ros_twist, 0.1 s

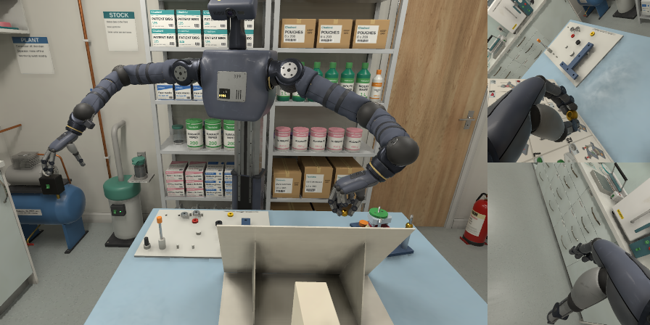R 475 -541 185, 0 0 -100, 91 -42 0, 96, tips 15 -12 123, 21 106 124, 4 106 125, -13 107 122, -28 104 102. L 449 474 191, 2 -1 -100, -6 100 -2, 12, tips 15 -33 124, 24 -59 125, 6 -61 125, -10 -43 56, -22 -42 50. Base. Camera 1217 436 615, -88 -30 -37, -33 94 1

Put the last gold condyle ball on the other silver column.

right_twist: {linear: {x: 0.000, y: 0.000, z: 0.000}, angular: {x: 0.00, y: 0.00, z: 0.00}}
right_gripper: {position: 0.096}
right_thumb: {thumb_x: 0.000, thumb_y: 0.000, thumb_z: 0.000}
right_index: {index_x: 0.000, index_y: 0.000, index_z: 0.000}
right_middle: {middle_x: 0.000, middle_y: 0.000, middle_z: 0.000}
right_ring: {ring_x: 0.000, ring_y: 0.000, ring_z: 0.000}
right_little: {little_x: 0.000, little_y: 0.000, little_z: 0.000}
left_twist: {linear: {x: -0.141, y: 0.189, z: -0.013}, angular: {x: 0.00, y: 0.00, z: 0.00}}
left_gripper: {position: 0.000}
left_thumb: {thumb_x: 0.000, thumb_y: 0.000, thumb_z: 0.000}
left_index: {index_x: 0.000, index_y: 0.000, index_z: 0.000}
left_middle: {middle_x: 0.000, middle_y: 0.000, middle_z: 0.000}
left_ring: {ring_x: 0.000, ring_y: 0.000, ring_z: 0.000}
left_little: {little_x: 0.000, little_y: 0.000, little_z: 0.000}
cmd_vel: {linear: {x: 0.000, y: 0.000}, angular: {z: 0.00}}
